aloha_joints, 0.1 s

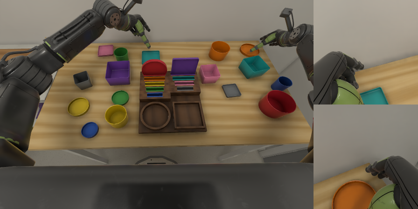R joints 64 48 -52 40 68 -40 42, 687 -527 52, 39 37 -84, 69 -72 1, 96, tips 15 -12 123, 21 104 125, 4 107 125, -12 107 122, -28 105 102. L joints 72 25 -67 75 61 -53 60, 653 29 122, 1 -55 -84, -100 -2 0, 71, tips 15 12 123, 15 -104 124, 6 -44 74, -10 -40 67, -21 -39 59. Torso joints 408. Base. Head -1 61. Camera 90 -3 509, 49 -1 -87, -1 -100 0
[1.262, 0.439, -1.167, 1.307, 1.062, -0.917, 1.040, 0.74, 0.015, 0.012, 0.123, 0.015, -0.104, 0.124, 0.006, -0.044, 0.074, -0.010, -0.040, 0.067, -0.021, -0.039, 0.059, 1.112, 0.840, -0.904, 0.698, 1.194, -0.693, 0.741, 1.00, 0.015, -0.012, 0.123, 0.021, 0.104, 0.125, 0.004, 0.107, 0.125, -0.012, 0.107, 0.122, -0.028, 0.105, 0.102, 0.408, 0.000, 0.000, 0.000, -0.013, 1.061]

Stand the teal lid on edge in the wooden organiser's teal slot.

[1.188, 0.434, -1.188, 1.278, 1.021, -0.832, 1.029, 0.74, 0.015, 0.012, 0.123, 0.016, -0.106, 0.124, 0.006, -0.044, 0.074, -0.010, -0.040, 0.066, -0.021, -0.039, 0.060, 1.112, 0.841, -0.904, 0.701, 1.194, -0.694, 0.743, 1.00, 0.015, -0.012, 0.123, 0.021, 0.105, 0.124, 0.004, 0.106, 0.126, -0.012, 0.107, 0.122, -0.028, 0.105, 0.102, 0.407, 0.000, 0.000, 0.000, -0.011, 1.060]
